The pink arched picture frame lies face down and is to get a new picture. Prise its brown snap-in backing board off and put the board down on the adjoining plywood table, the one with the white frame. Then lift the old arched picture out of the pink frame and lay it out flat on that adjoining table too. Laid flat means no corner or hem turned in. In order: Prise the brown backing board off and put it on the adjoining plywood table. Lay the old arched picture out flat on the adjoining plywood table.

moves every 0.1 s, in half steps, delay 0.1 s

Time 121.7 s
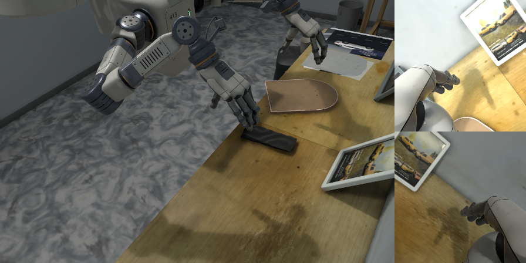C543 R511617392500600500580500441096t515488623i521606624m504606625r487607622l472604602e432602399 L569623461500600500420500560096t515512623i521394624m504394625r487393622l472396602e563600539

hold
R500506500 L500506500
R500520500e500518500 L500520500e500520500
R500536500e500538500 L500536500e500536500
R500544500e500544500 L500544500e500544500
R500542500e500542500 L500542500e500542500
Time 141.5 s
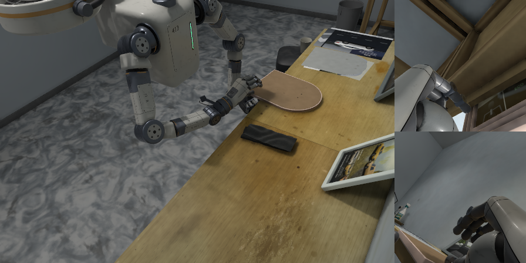C543 R539676500577538551532408521030t515524625i521569626m504569625r488570622l472572609e444663431 L545695506511417445449448568061t521529615i521448624m505460564r490463559l479462554e526660567

R499504502 L504486501
L504486501
R500502500 L503486502
Rt501500499 L502486501
L500488500
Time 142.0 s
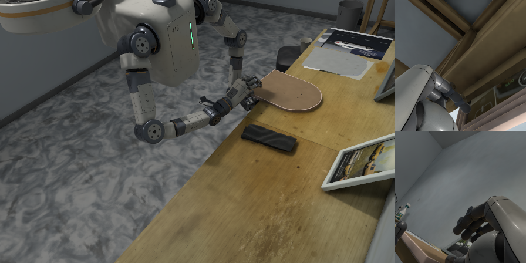C543 R539677500577538551532408521029t515525625i521569626m504569625r488570622l472572609e444663431 L546691507511417445449448568061t521529615i521448624m505460564r490463559l479462554e528657570

L500488500
L500490500
R500500500 L502492501
L502492501
L500492500i500500499
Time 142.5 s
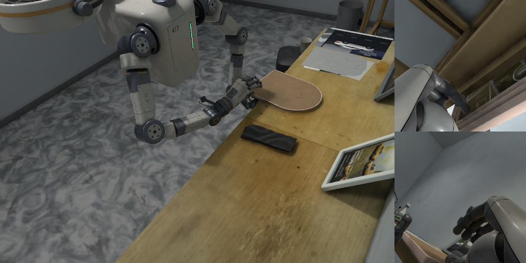C543 R539677500577538551532408521029t515525624i521569626m504569625r488570622l472572609e444663431 L546689507511417445449448568061t521529615i521448625m505460564r490463559l479462554e530655572

L500490497
Rt499498501 L501490498i500502498
Rt499496501 L501490498i500503498
L500490500i500505499
L500490500
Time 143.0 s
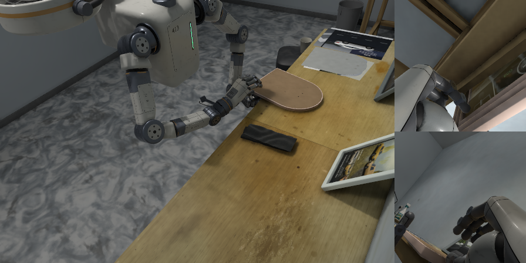C543 R539677500577538551532408521029t515525624i521569626m504569625r488570622l472572609e444663431 L546687507511417445449448568061t521529615i521448623m505460564r490463559l479462554e531654573

Rt501500500 L500492500i499506499
Li499504500
Li499501501
Li500496502
Li500492501
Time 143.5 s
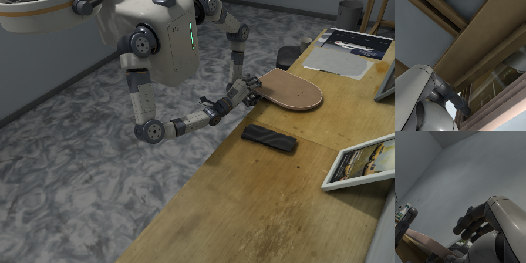C543 R539677500577538551532408521030t515524624i521569626m504569625r488570622l472572609e444663431 L546686507511417445449448568059t521529615i520452624m505460564r490463559l479462554e531652574

Li501492501
Li502492501
Li503497499
Li502503498
Li500510497
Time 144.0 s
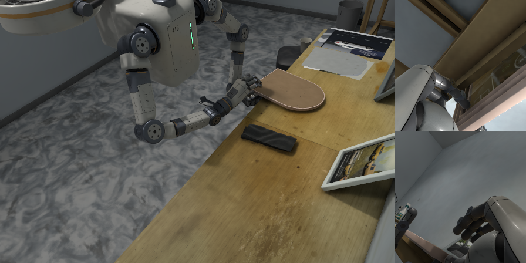C543 R539677500577538551532408521030t515524624i521569626m504569625r488570622l472572609e444663431 L546686507511417445449448568064t521529615i523442625m505460564r490463559l479462554e531653574

hold
hold
hold
hold
L498504499
L498510499
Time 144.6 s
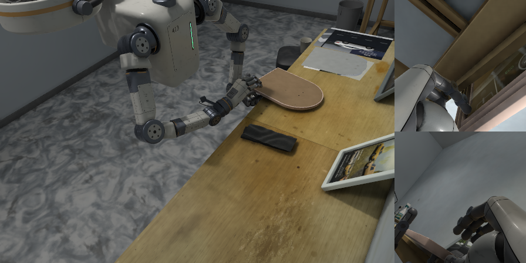C543 R539677500577538551532408521030t515524624i521569626m504569625r488570622l472572609e444663431 L546686507511417445449448568060t521529615i522450623m505460564r490463559l479462554e531653574

L500512500
L500512500
R500498500 L500512500
R498496499 L500512500
R498494499 L500512500
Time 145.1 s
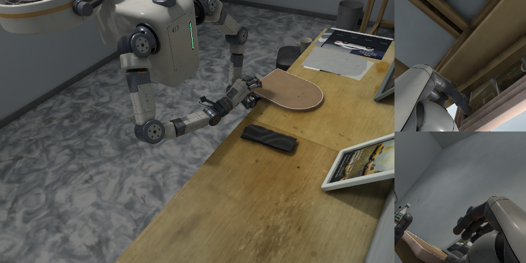C543 R539677500577538551532408521030t515524624i521569626m504569625r488570622l472572609e444663431 L546689507511417445449448568059t521529615i522451623m505460564r490463559l479462554e530655572

R498494499 L500512500
L500508500
hold
hold
R497512500500496500500 L502502504
